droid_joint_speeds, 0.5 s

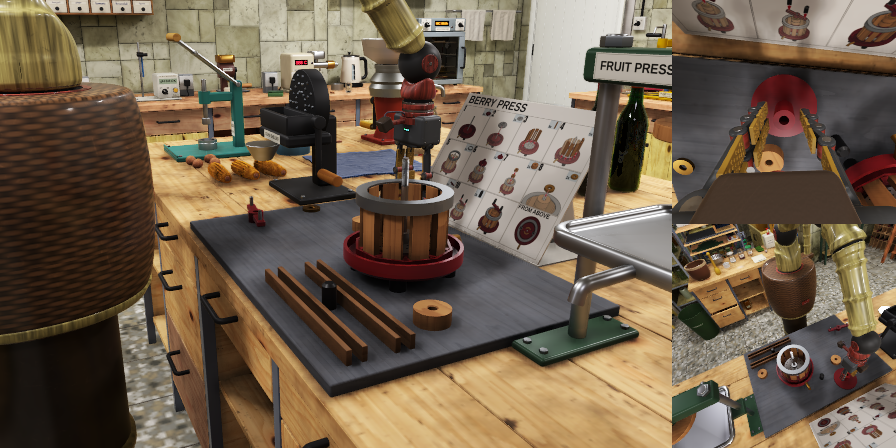R joints 11 52 27 64 0 37 -11, 709 -133 890, 0 0 -100, 0 -100 0, 46. Torso joints 404. Base. Camera -98 -1048 1234, 53 79 -31, 83 -56 0

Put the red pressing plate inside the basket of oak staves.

[0.00, 0.01, 0.00, -0.01, 0.00, 0.01, 0.00, 0.95, 0.000, 0.000, 0.000, 0.000]
